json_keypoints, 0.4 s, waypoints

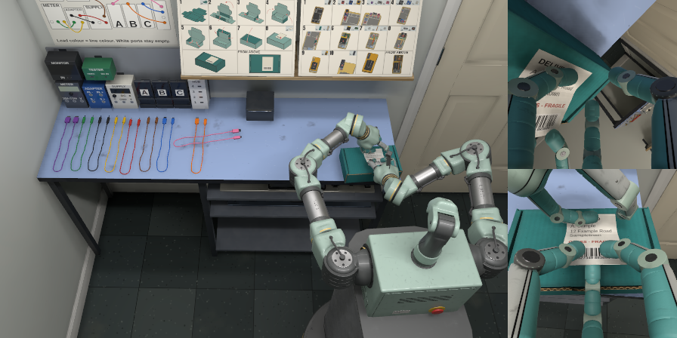R 550 -46 891, 87 -1 -50, -26 -86 -43, 17, tips 0 -18 146, 15 9 146, -12 7 144. L 634 -65 890, 16 -59 -79, 94 -16 31, 39, tips 0 28 147, 23 -13 146, -24 -14 146. Base. Camera -507 485 2421, 57 -3 -82, -6 -100 -1
{"right": {"points": [445.7, -44.4, 950.7, 554.7, -30.0, 899.1, 545.0, -61.8, 883.1], "thumb": [0.0, -17.7, 146.3], "index": [15.5, 8.8, 146.2], "middle": [-11.7, 7.3, 143.8]}, "left": {"points": [615.0, 6.0, 984.3, 661.8, -69.8, 898.7, 606.5, -60.4, 880.4], "thumb": [0.0, 28.2, 147.0], "index": [22.6, -13.2, 146.4], "middle": [-24.2, -14.3, 146.4]}, "base": [0.0, 0.0, 0.000]}

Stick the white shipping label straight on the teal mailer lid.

{"right": {"points": [442.7, -44.4, 951.2, 552.9, -25.1, 901.5, 540.2, -66.9, 880.6], "thumb": [0.0, -17.5, 146.3], "index": [15.5, 8.9, 146.1], "middle": [-27.2, 15.4, 148.9]}, "left": {"points": [615.6, 6.4, 979.0, 666.9, -70.4, 895.0, 602.1, -59.4, 873.8], "thumb": [0.0, 28.3, 147.0], "index": [36.5, -19.2, 149.4], "middle": [-24.2, -14.7, 146.8]}, "base": [-0.1, 0.0, 0.000]}
